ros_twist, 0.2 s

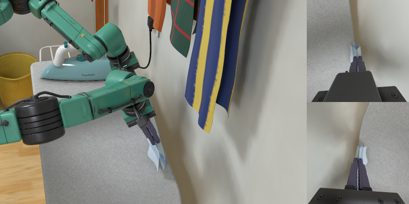R 608 -98 1004, 43 -1 -90, -90 3 -43, 2. L 618 129 1005, 43 -1 -90, 90 -3 43, 2. Camera 293 -1071 1954, 23 75 -62, 97 -25 6

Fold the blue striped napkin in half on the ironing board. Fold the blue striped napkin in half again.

right_twist: {linear: {x: -0.104, y: 0.004, z: -0.081}, angular: {x: -0.01, y: -0.37, z: 0.00}}
right_gripper: {position: 0.002}
left_twist: {linear: {x: -0.103, y: 0.004, z: -0.084}, angular: {x: 0.00, y: -0.29, z: 0.00}}
left_gripper: {position: 0.000}
